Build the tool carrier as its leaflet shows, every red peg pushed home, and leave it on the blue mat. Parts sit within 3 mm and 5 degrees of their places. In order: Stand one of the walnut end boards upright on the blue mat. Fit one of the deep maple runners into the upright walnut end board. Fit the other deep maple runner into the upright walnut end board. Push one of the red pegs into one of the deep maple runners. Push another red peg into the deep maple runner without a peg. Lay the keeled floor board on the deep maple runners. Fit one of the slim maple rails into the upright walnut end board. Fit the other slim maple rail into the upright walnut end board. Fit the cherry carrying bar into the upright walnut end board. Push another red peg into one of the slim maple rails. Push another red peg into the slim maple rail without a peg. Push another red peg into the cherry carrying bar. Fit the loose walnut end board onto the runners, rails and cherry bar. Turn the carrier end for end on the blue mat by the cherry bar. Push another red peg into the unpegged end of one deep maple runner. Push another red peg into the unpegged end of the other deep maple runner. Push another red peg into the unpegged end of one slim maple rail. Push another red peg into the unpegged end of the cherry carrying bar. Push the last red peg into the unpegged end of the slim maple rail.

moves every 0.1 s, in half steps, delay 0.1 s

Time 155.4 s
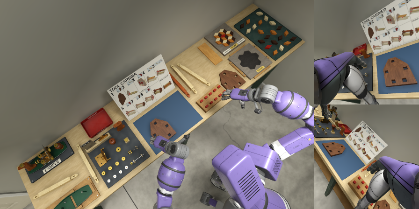C569 R585764355500600500414500550096t515488623i521606624m504606625r487607622e670735311 L487779301500600500586500450096t515512623i521394624m504394625r487393622e488752219

hold
B500499499
B501495498
B501489496
B502483495
B502478493
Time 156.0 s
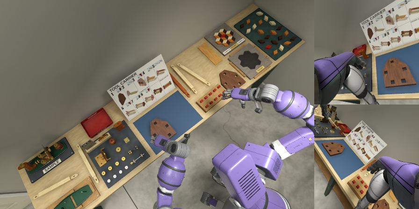C569 R586764356500600500414500551096t515488623i521606624m504606625r487607622e671735313 L488779303500600500586500449096t515512623i521394624m504394625r487393622e489752221

B503474491
B503470489
B504466488
B504464487
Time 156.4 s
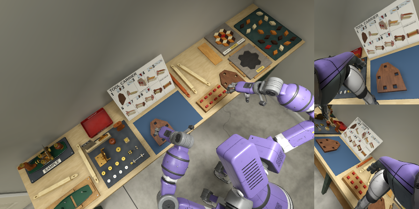C569 R594764367500600500415500553096t515488623i521606624m504606625r487607622e677735320 L494779316500600500585500447096t515512623i521394624m504394625r487393622e493752233

B504463486
B504462486
B504462487
B504462487
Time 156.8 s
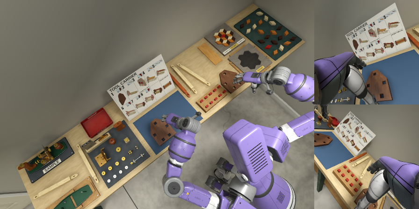C569 R606764381500600500417500556096t515488623i521606624m504606625r487607622e687735331 L504779334500600500583500444096t515512623i521394624m504394625r487393622e500752252

B504464487
B504467488
B504470489
B503474491
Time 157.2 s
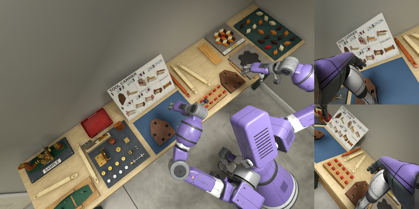C569 R616764394500600500419500559096t515488623i521606624m504606625r487607622e697735342 L513779350500600500581500441096t515512623i521394624m504394625r487393622e507752269

B502478492
B502483494
B501488496
hold
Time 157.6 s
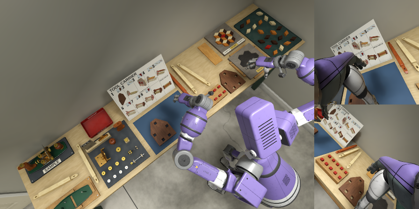C569 R625764403500600500421500561096t515488623i521606624m504606625r487607622e704735348 L521779363500600500579500439096t515512623i521394624m504394625r487393622e512752280

hold
hold
hold
hold
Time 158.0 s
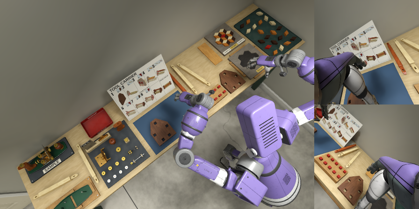C569 R626764404500600500421500561096t515488623i521606624m504606625r487607622e705735349 L522779364500600500579500439096t515512623i521394624m504394625r487393622e513752281

hold
hold
hold
Lm500503500
Li498500500m500520498r500513502
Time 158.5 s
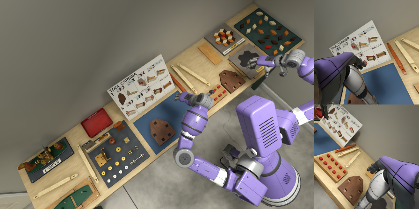C569 R626764404500600500421500561096t515488623i521606624m504606625r487607622e705735349 L522779364500600500579500439096t515512623i521394624m504394625r487393622e513752281

Li496500500m500547483r500540494
Li495500500m502555459r502561468
Lm502538455r503550450
Li498500500m502514468r503523454
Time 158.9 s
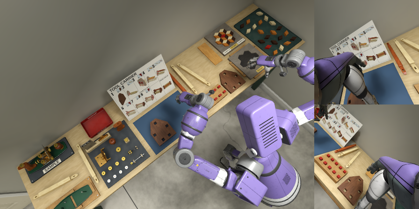C569 R626764404500600500421500561096t515488623i521606624m504606625r487607622e705735349 L522779364500600500579500439084t515512623i518394624m504431615r487424620e513752281

Lr501504475
hold
Lt500499500i500501500
L490504487500492500500t500495501i500504501
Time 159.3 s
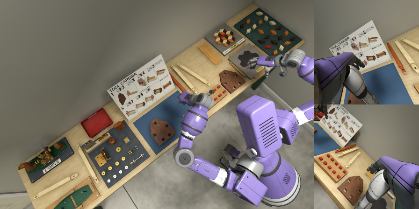C569 R626764404500600500421500561096t515488623i521606624m504606625r487607622e705735349 L522779364500600500579500439072t515512623i515395624m506456575r490460567e513752281

L477508469498482500500t500494501i500505501
L462514447496468503500t500494502i500506502e487496465
L448520429494454503500t500497501i500503501e489476451
L437526424494444503500t500498500e495462448
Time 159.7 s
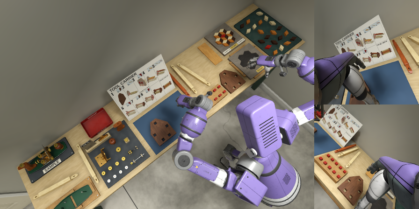C569 R626764404500600500421500561096t515488623i521606624m504606625r487607622e705735349 L518780358499600499586500449063t515506624i515400625m506456574r490460567e511752278

L433532429494442501500e500462458
L435540438494442501500e500478474
L434546447492440499500e503486490
L437552456492440499500e503496504
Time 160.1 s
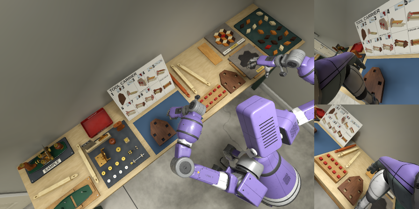C569 R626764404500600500421500561096t515488623i521606624m504606625r487607622e705735349 L505787343500600495599500487060t515504624i515401626m506456574r490460567e510745269

L439560466494440499500e504500516
L440574478494442499500e504512532
L438584489494442499500e507524548
L443592498494446499500e506542556
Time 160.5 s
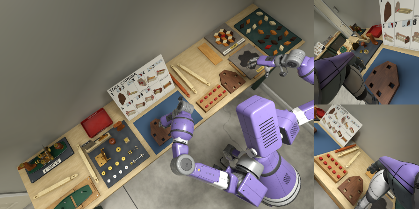C569 R626764404500600500421500561096t515488623i521606624m504606625r487607622e705735349 L492800335504600491595499530060t515504624i515401626m506456574r490460567e511746272

L448596503494452499500e506558556
L466582503496468501500e504552542
L482566503498484500500
L494540501
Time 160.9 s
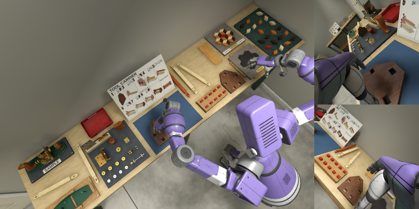C569 R626764404500600500421500561096t515488623i521606624m504606625r487607622e705735349 L482818335509599489580500560060t515504624i515401626m506456574r490460567e512756283

hold
hold
hold
L500512498500500502500
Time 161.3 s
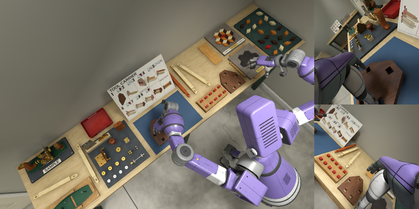C569 R626764404500600500421500561096t515488623i521606624m504606625r487607622e705735349 L481823335509599489579500561060t515504624i515401626m506456574r490460567e512759284

L499526496498500502500
L501532494498500502500
L500528498
L500524498
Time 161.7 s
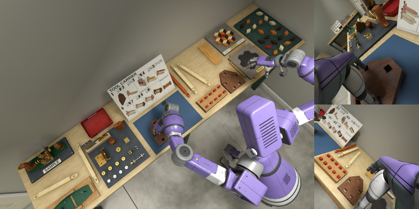C569 R626764404500600500421500561096t515488623i521606624m504606625r487607622e705735349 L481827335508599488579501561060t515504624i515401626m506456574r490460567e512761284

L500520500
L500512500
hold
hold
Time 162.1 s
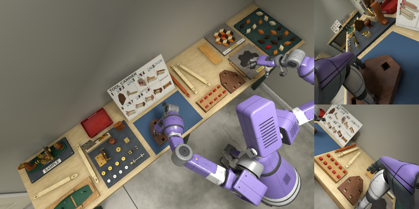C569 R626764404500600500421500561096t515488623i521606624m504606625r487607622e705735349 L481831334507599488579501561060t515504624i515401626m506456574r490460567e511763284

Lt500497500i500502500
Lt500495500i500504500
Lt500495500
Lt500499500i499500500
Lt500486501i500513502m500500498r500499498
Lt501473500i501527501m500500497r500500497
Lt501463498i502537499m500500497r500500497
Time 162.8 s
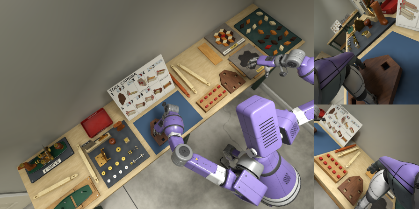C569 R626764404500600500421500561096t515488623i521606624m504606625r487607622e705735349 L481831334507599488579501561055t515500624i515405626m506456573r490460565e511763284

Lm500500497r500500497
Lt501462497i502536498m500500497r500500497
Lm500500497r500500497
Lt502463496m500500497r500500497
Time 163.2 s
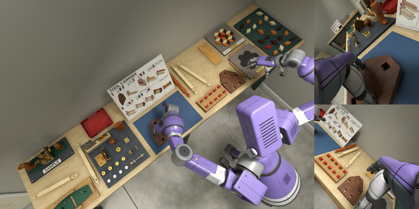C569 R626764404500600500421500561096t515488623i521606624m504606625r487607622e705735349 L481831334507599488579501561053t515500625i515406626m506456569r490460561e511763284

hold
Rt518509502i501507497m500503500r500501500 Lm500500497r500499497
Rt548539497i502520490m500516497r499508497
Rt559569479i504529482m500529491r498521491 Lm500500497r500499498
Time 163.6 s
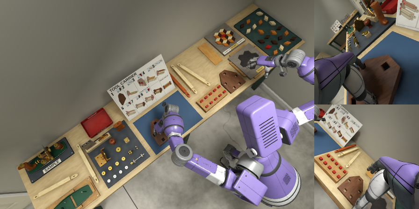C569 R626764404500600500421500561096t526493625i522609623m504609625r487608622e705735349 L481831334507599488579501561053t515499625i515406626m506456566r490459558e511763284

Rt536587459i505530476m500537482r497525486
Rt497578456m501529481r496526482 Lm500499498r500499499
Rt481548471
Rt483519490i500503496m500506494r499506495
